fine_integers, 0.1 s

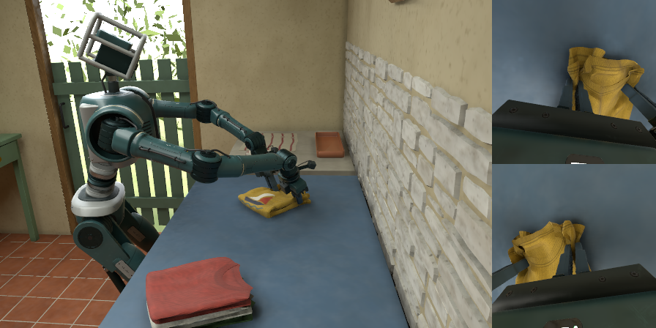R 654 -163 822, 31 36 -88, 39 -89 -23, 7. L 590 -44 821, 32 -13 -94, 40 -88 26, 7. Base. Camera 279 -1539 1449, 13 94 -32, 99 -15 -4
65365,-16346,82208,-27364,-5048,-5410,699,59014,-4421,82093,28323,6595,4300,711,0,0,0

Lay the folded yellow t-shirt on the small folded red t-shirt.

65321,-16317,81988,-27364,-5043,-5411,300,59023,-4441,81881,28323,6593,4301,311,-16,-7,1
